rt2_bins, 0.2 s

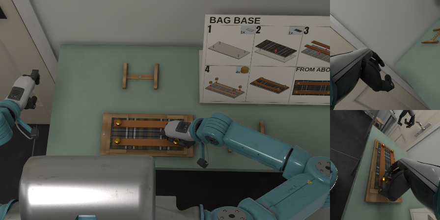R 388 -138 26, 0 1 -100, 42 91 1, 5, tips 17 33 107, 19 60 109, 7 45 70. L 504 274 119, 41 -7 -91, -89 16 -42, 19, tips 17 -23 106, 17 -70 108, 6 -43 74. Base. Camera -52 -124 1310, 39 2 -92, 3 -100 -1

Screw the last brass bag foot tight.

0 128 128 128 128 128 128 242 126 121 131 126 136 130 128 128 128 128 128 128 128 128 128 205 128 128 128 128 128 128 128 128 128 128 128 128
